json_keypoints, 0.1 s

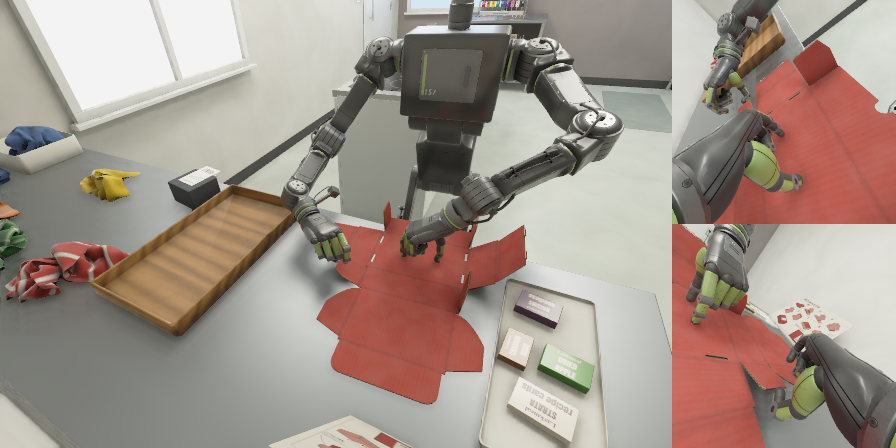R 649 -121 893, 32 46 -83, 46 69 56, 26, tips 17 18 106, 17 75 107, 6 44 74, -10 40 66, -21 39 60. L 533 42 877, 1 0 -100, -12 99 0, 45, tips 15 -5 125, 15 -86 125, 6 -44 73, -10 -41 64, -21 -39 58. Base. Camera 1168 131 1450, -71 -36 -60, -41 91 -6
{"right": {"points": [611.0, -176.4, 992.4, 638.5, -137.0, 880.0, 660.0, -105.1, 906.1], "thumb": [16.7, 18.0, 106.5], "index": [16.5, 75.3, 107.0], "middle": [6.1, 43.5, 74.4], "ring": [-9.8, 40.1, 66.1], "little": [-21.3, 39.3, 59.9]}, "left": {"points": [532.0, 42.6, 997.0, 528.7, 74.3, 876.9, 536.8, 10.2, 877.1], "thumb": [14.9, -5.1, 124.6], "index": [14.9, -85.8, 125.3], "middle": [6.0, -43.7, 72.9], "ring": [-9.7, -40.7, 64.4], "little": [-21.0, -39.2, 58.1]}, "base": [0.0, 0.0, 0.000]}

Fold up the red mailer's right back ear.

{"right": {"points": [608.3, -166.9, 1003.9, 639.4, -120.9, 895.3, 658.7, -92.6, 921.4], "thumb": [21.3, 21.4, 105.7], "index": [16.5, 75.4, 107.0], "middle": [6.1, 43.5, 74.5], "ring": [-9.8, 40.2, 66.5], "little": [-21.1, 39.3, 59.9]}, "left": {"points": [530.0, 45.5, 982.1, 525.9, 78.5, 861.9, 534.1, 11.7, 862.2], "thumb": [15.3, -4.9, 124.4], "index": [14.9, -89.8, 125.3], "middle": [6.0, -43.7, 73.0], "ring": [-9.7, -40.7, 63.9], "little": [-20.7, -39.2, 58.2]}}
